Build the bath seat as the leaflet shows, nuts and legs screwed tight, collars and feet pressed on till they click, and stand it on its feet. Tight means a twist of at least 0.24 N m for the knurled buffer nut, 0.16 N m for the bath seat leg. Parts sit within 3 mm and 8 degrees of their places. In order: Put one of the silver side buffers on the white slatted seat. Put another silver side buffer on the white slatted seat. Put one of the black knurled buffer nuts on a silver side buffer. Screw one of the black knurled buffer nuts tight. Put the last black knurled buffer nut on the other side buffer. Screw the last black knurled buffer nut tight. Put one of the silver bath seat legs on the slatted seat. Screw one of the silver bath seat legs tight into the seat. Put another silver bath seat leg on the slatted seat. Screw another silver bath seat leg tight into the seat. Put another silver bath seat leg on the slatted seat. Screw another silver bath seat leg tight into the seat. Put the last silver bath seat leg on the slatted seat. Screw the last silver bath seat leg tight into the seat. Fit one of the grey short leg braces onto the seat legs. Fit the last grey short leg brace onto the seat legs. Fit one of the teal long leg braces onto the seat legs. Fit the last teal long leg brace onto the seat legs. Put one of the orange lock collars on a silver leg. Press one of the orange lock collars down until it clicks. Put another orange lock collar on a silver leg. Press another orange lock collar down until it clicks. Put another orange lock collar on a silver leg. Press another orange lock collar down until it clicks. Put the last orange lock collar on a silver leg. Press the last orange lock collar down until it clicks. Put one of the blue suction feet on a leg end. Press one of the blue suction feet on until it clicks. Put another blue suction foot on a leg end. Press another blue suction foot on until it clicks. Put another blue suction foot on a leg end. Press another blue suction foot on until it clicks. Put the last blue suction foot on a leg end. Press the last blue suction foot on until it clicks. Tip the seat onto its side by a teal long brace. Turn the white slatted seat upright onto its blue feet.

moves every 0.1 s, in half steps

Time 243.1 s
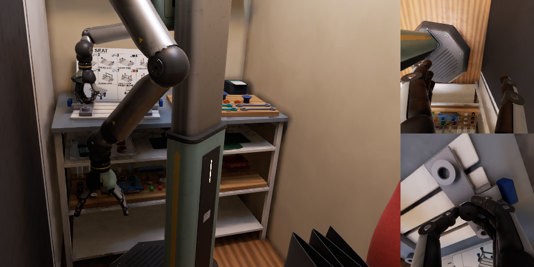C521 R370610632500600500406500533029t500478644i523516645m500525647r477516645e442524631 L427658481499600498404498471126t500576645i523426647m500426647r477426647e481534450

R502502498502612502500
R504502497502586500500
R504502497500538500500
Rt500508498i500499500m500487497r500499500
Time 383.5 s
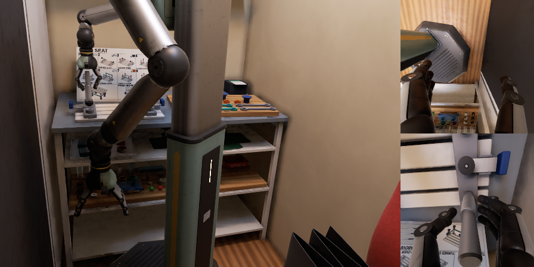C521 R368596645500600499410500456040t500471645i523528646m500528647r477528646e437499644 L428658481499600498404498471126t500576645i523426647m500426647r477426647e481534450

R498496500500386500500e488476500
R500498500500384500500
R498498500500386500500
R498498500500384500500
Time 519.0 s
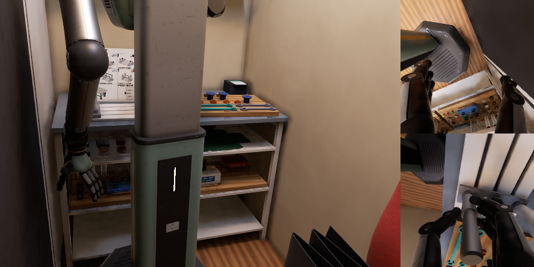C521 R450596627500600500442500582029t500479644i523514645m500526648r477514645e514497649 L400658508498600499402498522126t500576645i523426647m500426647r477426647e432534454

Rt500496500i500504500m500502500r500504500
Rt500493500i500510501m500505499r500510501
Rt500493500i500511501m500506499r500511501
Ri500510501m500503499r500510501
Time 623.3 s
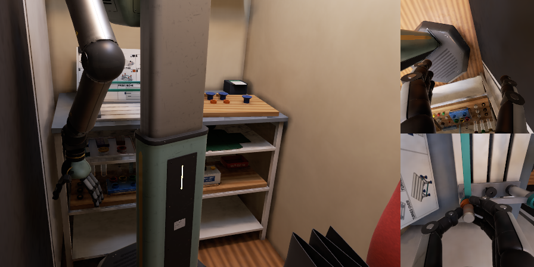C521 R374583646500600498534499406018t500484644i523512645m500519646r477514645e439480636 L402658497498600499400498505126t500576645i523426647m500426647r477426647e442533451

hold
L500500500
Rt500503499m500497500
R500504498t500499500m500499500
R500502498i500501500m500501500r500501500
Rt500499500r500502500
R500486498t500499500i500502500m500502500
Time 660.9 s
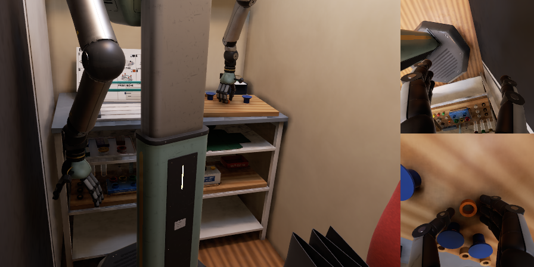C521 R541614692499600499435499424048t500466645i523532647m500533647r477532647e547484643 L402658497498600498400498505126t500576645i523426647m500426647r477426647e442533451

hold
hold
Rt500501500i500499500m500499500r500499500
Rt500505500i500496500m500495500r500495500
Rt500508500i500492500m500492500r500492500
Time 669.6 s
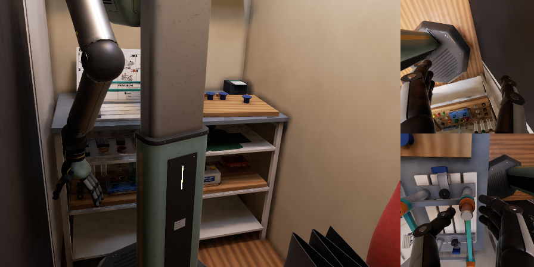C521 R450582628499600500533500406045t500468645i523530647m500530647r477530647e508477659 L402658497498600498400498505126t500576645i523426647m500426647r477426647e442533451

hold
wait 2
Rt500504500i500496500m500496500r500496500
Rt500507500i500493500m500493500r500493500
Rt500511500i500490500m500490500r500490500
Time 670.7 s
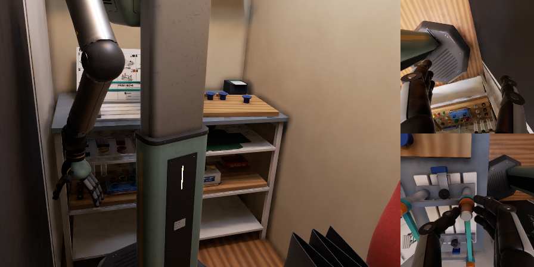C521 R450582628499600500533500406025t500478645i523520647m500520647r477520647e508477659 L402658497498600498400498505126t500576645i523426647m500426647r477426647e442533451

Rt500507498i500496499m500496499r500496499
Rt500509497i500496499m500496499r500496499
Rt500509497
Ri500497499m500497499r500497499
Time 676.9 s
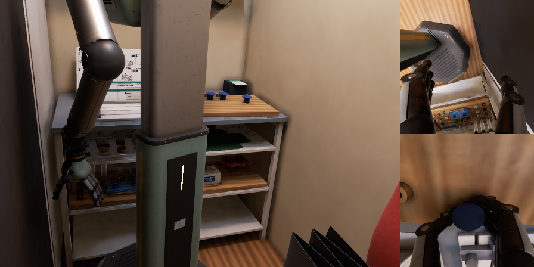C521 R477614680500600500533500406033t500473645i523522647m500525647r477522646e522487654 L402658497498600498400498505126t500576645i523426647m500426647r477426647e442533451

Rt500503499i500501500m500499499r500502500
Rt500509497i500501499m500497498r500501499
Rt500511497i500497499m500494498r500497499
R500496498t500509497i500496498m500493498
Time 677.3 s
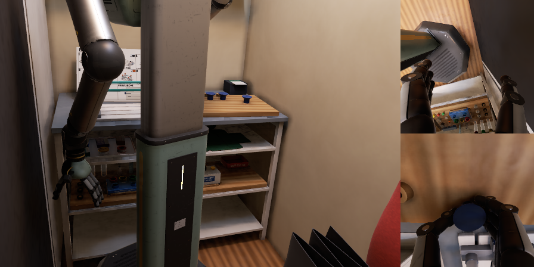C521 R477614680500600500533500406029t500478643i523522646m500525646r477522646e522487654 L402658497498600498400498505126t500576645i523426647m500426647r477426647e442533451

R499484496t500508498i500494499m500490498r500495499
R499472496m500489497r500495499
R500468498
R502472498t500507499i500498500m500488498r500497500
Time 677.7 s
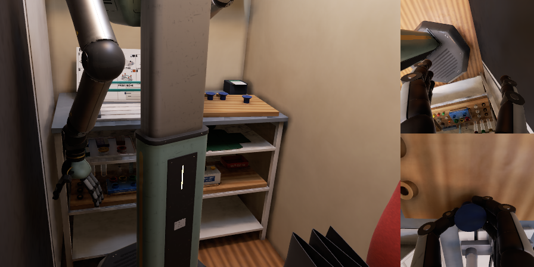C521 R477610680500600500533500406027t500480643i523517645m500524646r477517645e524485654 L402658497498600498400498505126t500576645i523426647m500426647r477426647e442533451

R500482498i500498500r500498500
Rt500508498m500488497r500498500
Ri500498500m500487497r500498500
Rt500509498i500498500r500498500
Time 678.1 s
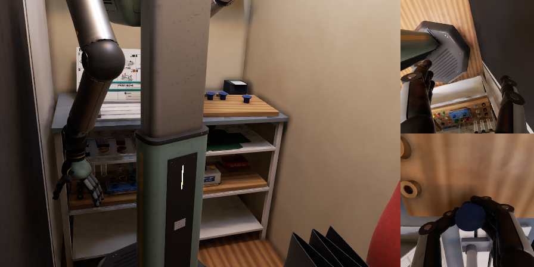C521 R477608680500600500533500406026t500480644i523515645m500523647r477515645e525484654 L402658497498600498400498505126t500576645i523426647m500426647r477426647e442533451

R499494496
R499474496
R495448497500498500500t500510497i500498500m500485496r500497500
R487420494e518460499
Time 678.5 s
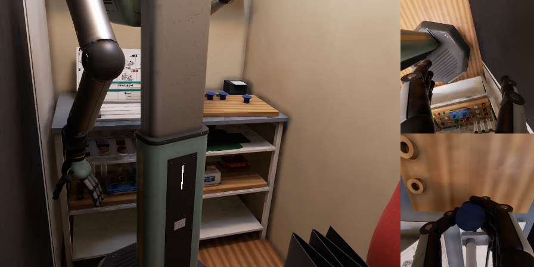C521 R476600680500600500534500406025t500481644i523513645m500523647r477514645e527481654 L402658497498600498400498505126t500576645i523426647m500426647r477426647e442533451

R476400490498496500500
R455392485498490498500
R432398476496486499500
R406416470496482499500
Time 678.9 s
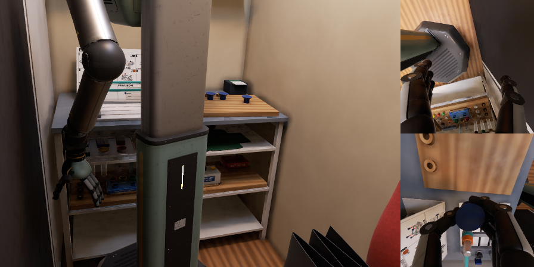C521 R465578676500600499542499409024t500481644i523512645m500523647r477513645e527472655 L403658497498600498400498505126t500576645i523426647m500426647r477426647e442533451

R392438466495478497500t500510497i500499499m500484495r500498499e417476527
R383460461495476497500e396478524
R378476458495474497500
R378484458495474497500
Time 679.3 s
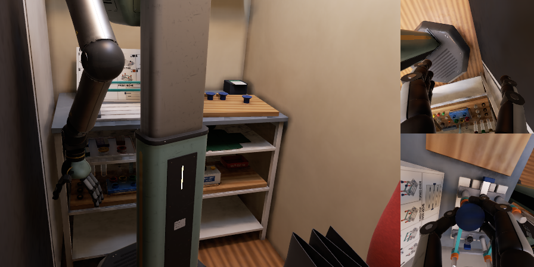C521 R439570667503600496558495419024t500481644i523511644m500522647r477512645e506468659 L402658497498600498400498505126t500576645i523426647m500426647r477426647e442533451

R378488456495474497500e373488501
R374486457498474498500e365476488
R374486459498474498500e369482480
R378486458498476498500e373496467
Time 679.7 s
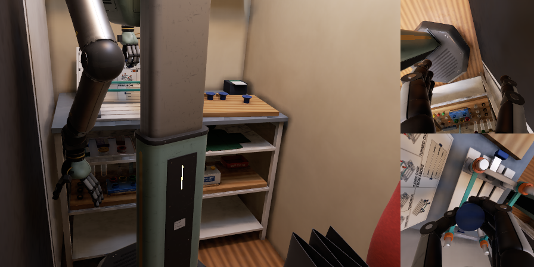C521 R412568658506600494573491432023t500481644i523511644m500522647r477512645e478465657 L402658497498600498400498505126t500576645i523426647m500426647r477426647e442533451

R376488456497474496500e368500456
R378488460497474496500
R378494460498476498500
R389506460498478498500
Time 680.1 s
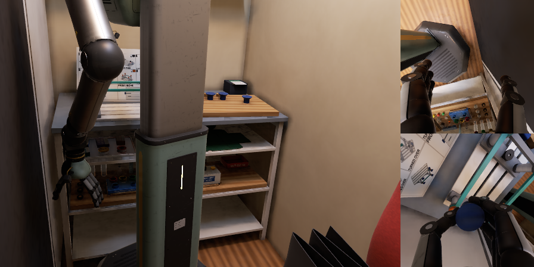C521 R385567649510599493584488447023t500481644i523511644m500522647r477512645e448466644 L402658497498600498400498505126t500576645i523426647m500426647r477426647e442533451

R406510468500480498500
R434520476500486498500
R464524487500492500500
R487516496
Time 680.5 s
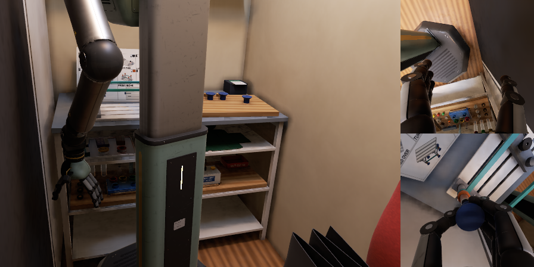C521 R372572645513599493588485455023t500481644i523511644m500522647r477512645e429473626 L402658497498600499400498505126t500576645i523426647m500426647r477426647e442533451

R500504502
R504500501
hold
hold
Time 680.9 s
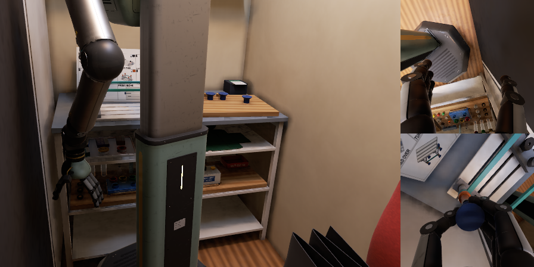C521 R372572645512599493588486455023t500481644i523511644m500522647r477512645e429474625 L402658497498600498400498505126t500576645i523426647m500426647r477426647e442533451

hold
R504498499
R506498501
hold
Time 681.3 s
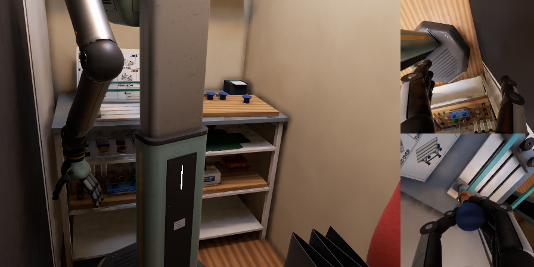C521 R373572645512599493588486455023t500481644i523511644m500522647r477512645e429474625 L402658497498600499400498505126t500576645i523426647m500426647r477426647e442533451

hold
hold
R504500499
R504504501
R506508501
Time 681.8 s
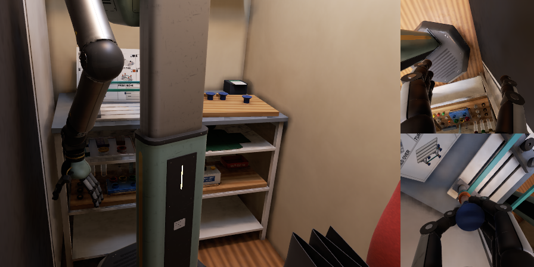C521 R373573645512599494588486455023t500481644i523511644m500522647r477512645e429474625 L402658497498600499400498505126t500576645i523426647m500426647r477426647e442533451

R506510501
R504508501
R504508499
R504510499
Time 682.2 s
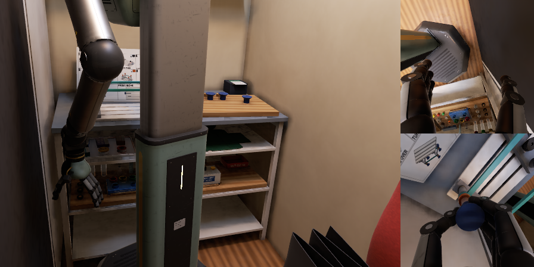C521 R373575646512599493588486455023t500481644i523511644m500522647r477512645e429476625 L402658497498600499400498505126t500576645i523426647m500426647r477426647e442533451

R504510499
R504512497
R506514497
R504498499500500500500
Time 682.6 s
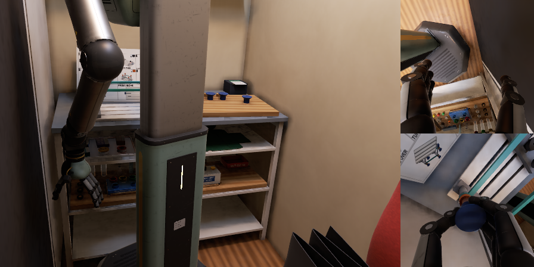C521 R373576646512599494588487455024t500481644i523511644m500523647r477512645e429477624 L402658497498600499400498505126t500576645i523426647m500426647r477426647e442533451

Rm500483494
hold
hold
hold
hold
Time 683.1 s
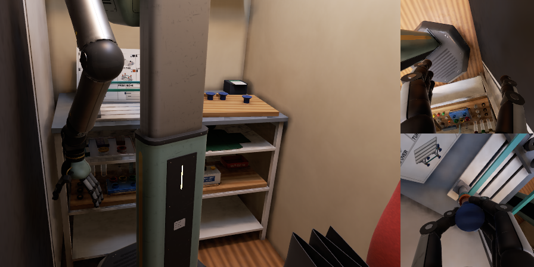C521 R373576646512599494588486455023t500481645i523511644m500522647r477512645e429476624 L402658497498600499400498505126t500576645i523426647m500426647r477426647e442533451

R506500497
R506502497
hold
Rt500510497m500484495r500500501
R506504497
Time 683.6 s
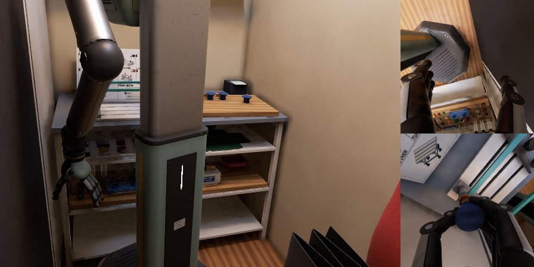C521 R373576646512599494588487455023t500481645i523511644m500522647r477512645e429476625 L402658497498600499400498505126t500576645i523426647m500426647r477426647e442533451

hold
R504500497
hold
R506500497
R504498499
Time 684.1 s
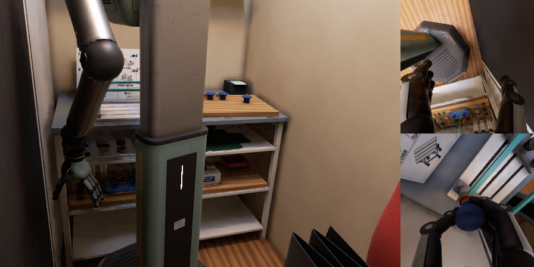C521 R373576646512599494588487455024t500480645i523511644m500522647r477513646e429476625 L402658497498600499400498505126t500576645i523426647m500426647r477426647e442533451

hold
R504498501
R508496501
R506498499r500499499
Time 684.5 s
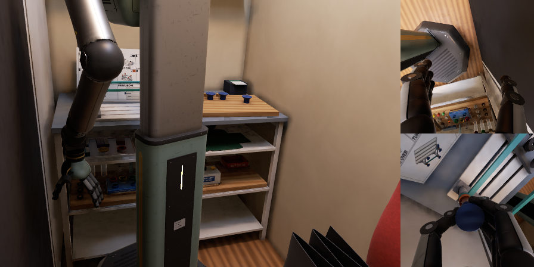C521 R373575646512599494588486455023t500481645i523511644m500521647r477512646e429476625 L402658497498600499400498505126t500576645i523426647m500426647r477426647e442533451

R504502499
R504504497
R506504497
R504504499
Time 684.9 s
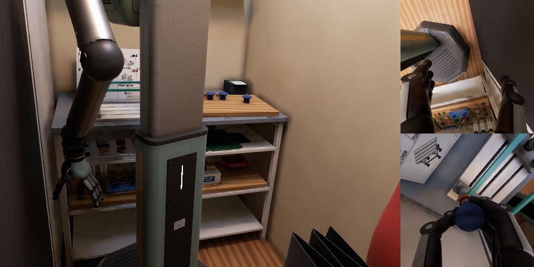C521 R373576646512599494588487455023t500481645i523511644m500522647r477512645e429476625 L402658497498600499400498505126t500576645i523426647m500426647r477426647e442533451

R506502497
R507500495
R504500497
R504502497
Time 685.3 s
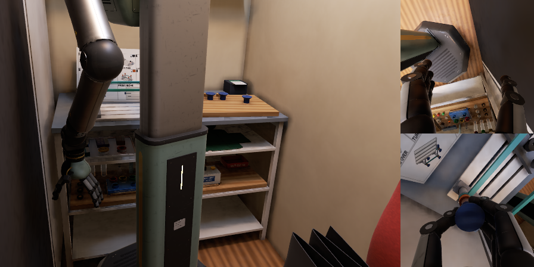C521 R373576646512599494588487455024t500480645i523511644m500522647r477512645e429476625 L402658497498600498400498505126t500576645i523426647m500426647r477426647e442533451

R504504497
hold
R504506497
hold
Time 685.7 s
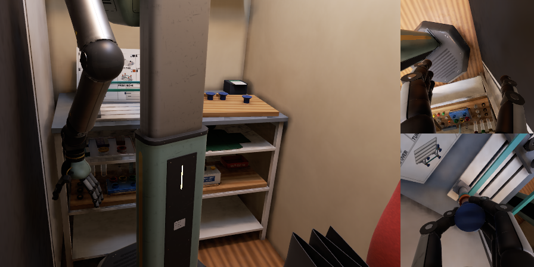C521 R373576646512599494588487455024t500480645i523511644m500522647r477512645e429477625 L402658497498600499400498505126t500576645i523426647m500426647r477426647e442533451

R505502495
R503500495
R504502497
hold
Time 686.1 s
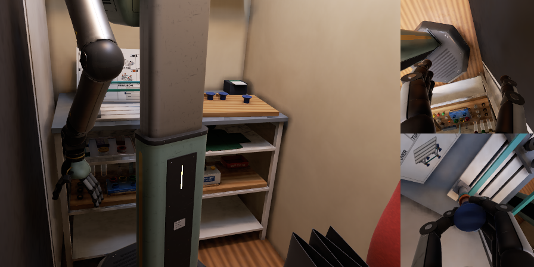C521 R373576646512599494588486455026t500479645i523512644m500523647r477512645e429477625 L402658497498600498400498505126t500576645i523426647m500426647r477426647e442533451

R504502497
Rm500484495
R502502498
hold
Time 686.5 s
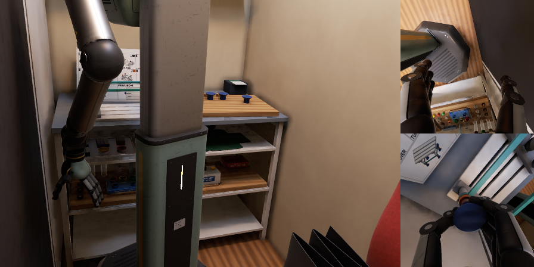C521 R373577646512599494588486455027t500479645i523512644m500524647r477512645e429477624 L402658497498600499400498505126t500576645i523426647m500426647r477426647e442533451

R504502497
hold
R502502500i500499500m500482494
hold
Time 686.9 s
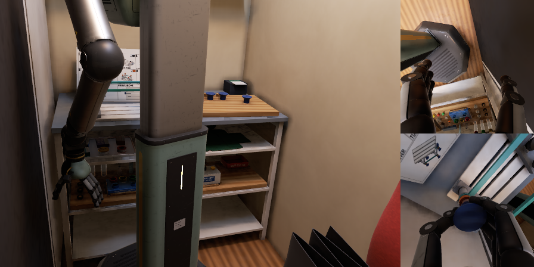C521 R373578646512599494588486455027t500479645i523512644m500524647r477513645e428478624 L402658497498600498400498505126t500576645i523426647m500426647r477426647e442533451

R504500497502498502500
R504502497m500483495
R504502499500500500500
R504504499
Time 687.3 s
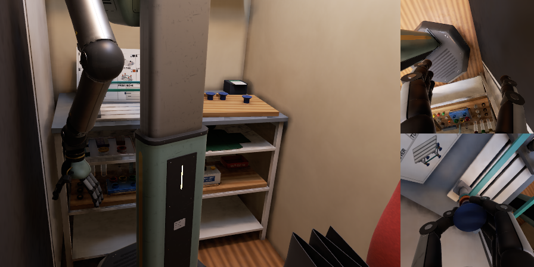C521 R373578646512599495589487456027t500479645i523512645m500524647r477513645e429478624 L402658497498600498400498505126t500576645i523426647m500426647r477426647e442533451

R502504500
R502504500
R504504497
R504506497
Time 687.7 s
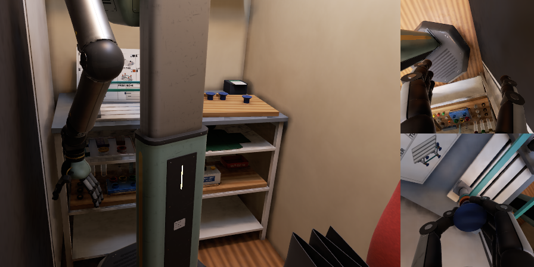C521 R373579646512599495589487456027t500479645i523512645m500524647r477513645e428479623 L402658497498600499400498505126t500576645i523426647m500426647r477426647e442533451

hold
R504506499
R504506499502500502500
hold
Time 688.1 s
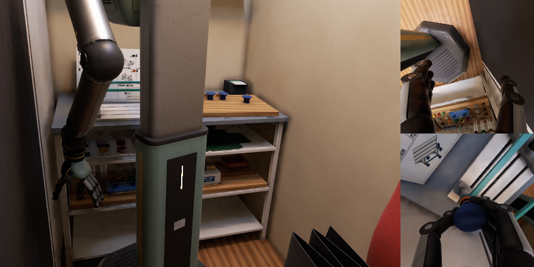C521 R373579646511599496589488455027t500480645i523512645m500524647r477513645e429479624 L402658497498600499400498505126t500576645i523426647m500426647r477426647e442533451

hold
R504504499
R502498500
hold
R502500500
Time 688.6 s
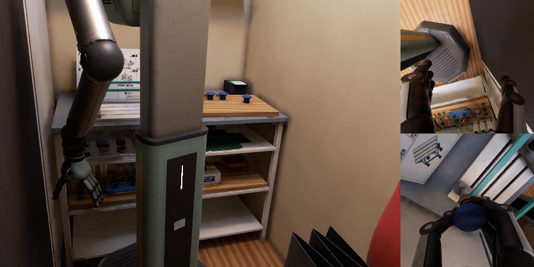C521 R373579646511599496589488455027t500480645i523512645m500524647r477513645e429478625 L402658497498600499400498505126t500576645i523426647m500426647r477426647e442533451

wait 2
Rt500510497m500483495
Rt500505499i500499500m500492498r500499500
Rt500499500i500500501m500499500r500500501
Ri500501500m500501500r500501500
Rt500499500
Rt500499500i500501499m500501500r500501499
Rt500498500i500502500r500502500
Rt500494500i500507500m500504500r500507500
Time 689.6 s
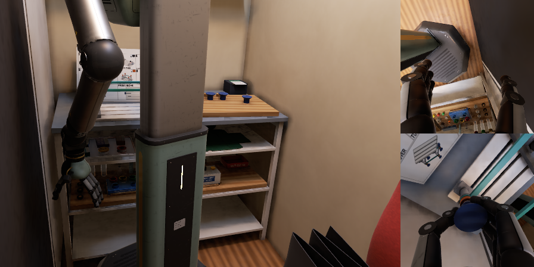C521 R373579646511599496589488455032t500477645i523514645m500527647r477515645e429478625 L402658497498600499400498505126t500576645i523426647m500426647r477426647e442533451

Rt500492500i500515501m500508499r500515501
Rt500489500i500519501m500511499r500518501
Rt500488500i500517501m500510499r500516501
Rt500488500i500513501m500510500r500513501
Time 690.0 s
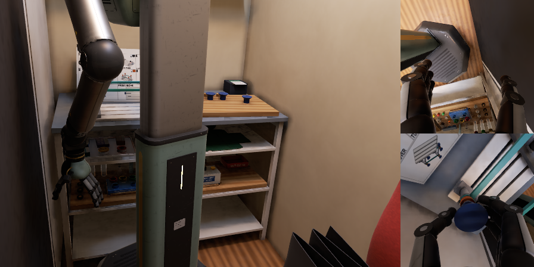C521 R372579646511599496589488455051t500468645i523531646m500537647r477531646e429478624 L402658497498600499400498505126t500576645i523426647m500426647r477426647e442533451

Rt500487500i500511501m500510500r500511500
Rt500487500i500511501m500511500r500511500
Rt500489500i500510500m500509500r500510500
Rm500505500
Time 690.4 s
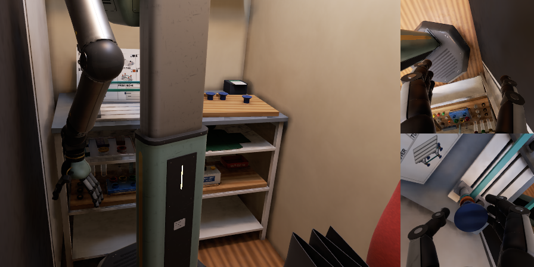C521 R373579646511599496589488455076t500455645i523544647m500548647r477544647e429478624 L402658497498600499400498505126t500576645i523426647m500426647r477426647e442533451

Rm500501500
Rm500499500
Rm500498500
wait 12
R504502499500500502500
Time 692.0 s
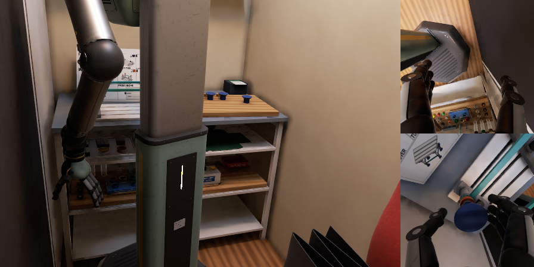C521 R373579646511599496589488455079t500451645i523547647m500548647r477547647e429478624 L402658497498600499400498505126t500576645i523426647m500426647r477426647e442533451

R506506499503500504500
R508510499503500506500
R506510499501500506500
R504508497501500506500
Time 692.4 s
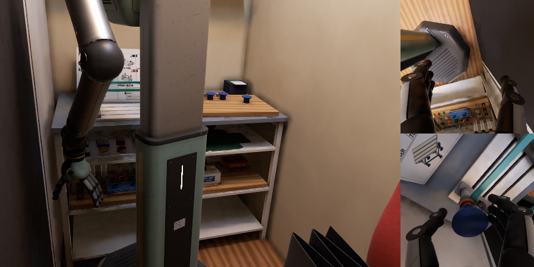C521 R373582646507600497589492455079t500451645i523547647m500548647r477547647e432478629 L402658497498600499400498505126t500576645i523426647m500426647r477426647e442533451

R502508498503500508500
R504508497503500508500
R504510499503500506500
R504510499503500506500
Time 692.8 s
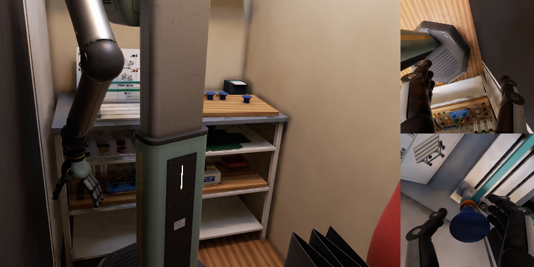C521 R373584646503600499589497455079t500451645i523547647m500548647r477548647e436478633 L402658497498600499400498505126t500576645i523426647m500426647r477426647e442533451

R504510497501500506500
R504508497501500506500
R504508497
R502508500
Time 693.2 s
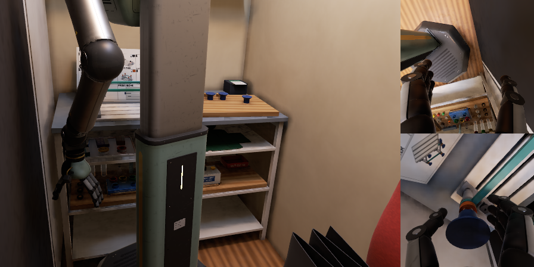C521 R373586646500600500589500455079t500451645i523547647m500548647r477548647e439479635 L402658497498600498400498505126t500576645i523426647m500426647r477426647e442533451

R502510500
R502510498
R502510498
R502510500
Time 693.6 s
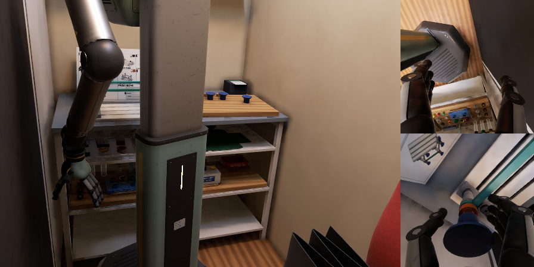C521 R373589646500600500589500455079t500451645i523547647m500548647r477548647e438481634 L402658497498600499400498505126t500576645i523426647m500426647r477426647e442533451

R504510499
R504510499
R502508500
R502508500
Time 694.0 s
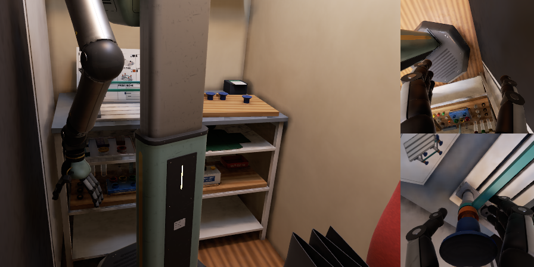C521 R373591646500600500589500455079t500451645i523547647m500548647r477548647e438483634 L402658497498600499400498505126t500576645i523426647m500426647r477426647e442533451

R502510500
R502510500
R502510498
R502510498
